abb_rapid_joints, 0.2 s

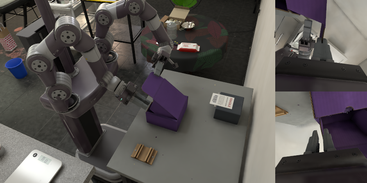R joints -39 -6 52 124 43 -53 -8, 415 -57 127, 88 1 -48, 0 100 1, 16. L joints 19 16 44 96 -102 -90 -36, 414 81 196, 14 -99 -8, 51 0 86, 2. Torso joints 675. Base. Camera 726 -637 868, -36 61 -70, 90 42 -10
T_ROB_R: MoveAbsJ [-39.3,-6.4,51.5,124.1,43.4,-53.3,-7.6], vmax, fine, tool0;
T_ROB_R: g_MoveTo 16.4;
T_ROB_L: MoveAbsJ [19.1,16.2,44.1,95.5,-102.2,-90.0,-36.3], vmax, fine, tool0;
T_ROB_L: g_MoveTo 2.2;
Set_torso [675.0];
Set_base [0.0,0.0,0.0];

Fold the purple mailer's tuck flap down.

T_ROB_R: MoveAbsJ [-32.5,-13.3,44.5,131.9,37.4,-42.1,-16.7], vmax, fine, tool0;
T_ROB_R: g_MoveTo 56.4;
T_ROB_L: MoveAbsJ [19.4,16.1,47.3,94.8,-100.7,-90.6,-49.6], vmax, fine, tool0;
T_ROB_L: g_MoveTo 4.4;
Set_base [0.1,0.0,0.0];
